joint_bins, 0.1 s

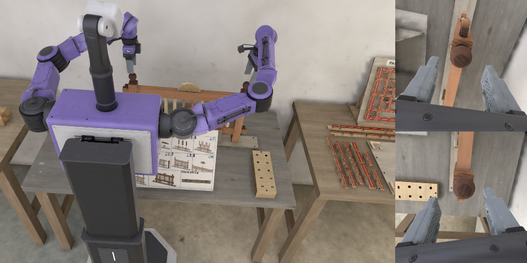R joints 126 71 64 68 -31 -125 117, 504 -537 446, 3 14 -99, 97 24 6, 60. L joints 95 14 105 78 41 136 104, 518 11 445, 0 0 -100, 100 1 0, 60. Torso joints 828. Base. Camera -744 -264 1276, 72 -3 -69, 2 -100 7

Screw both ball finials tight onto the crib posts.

124 129 135 133 121 126 122 163 128 128 128 128 128 128 128 163 128 128 128 128
